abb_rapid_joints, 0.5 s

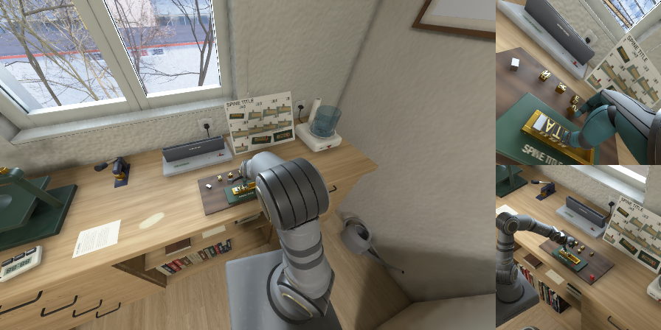R joints -44 16 -37 125 16 7 -3, 485 65 84, -1 0 -100, 100 -2 -1, 20, tips 12 17 104, 13 61 105, 6 37 58. Torso joints 570. Camera 18 143 683, 68 -14 -72, -20 -98 0
MoveAbsJ [-44.2,15.6,-36.9,124.8,16.4,7.0,-2.9], vmax, fine, tool0;
g_MoveTo 19.7;
Set_thumb [12.4,16.9,104.3];
Set_index [12.5,61.5,105.4];
Set_middle [5.6,36.9,57.7];
Set_torso [570.0];

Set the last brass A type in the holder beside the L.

MoveAbsJ [-70.5,47.1,-64.0,102.1,15.7,33.7,51.5], vmax, fine, tool0;
g_MoveTo 19.8;
Set_thumb [12.5,16.4,104.4];
Set_index [12.5,61.8,105.4];
Set_middle [5.6,36.7,61.1];
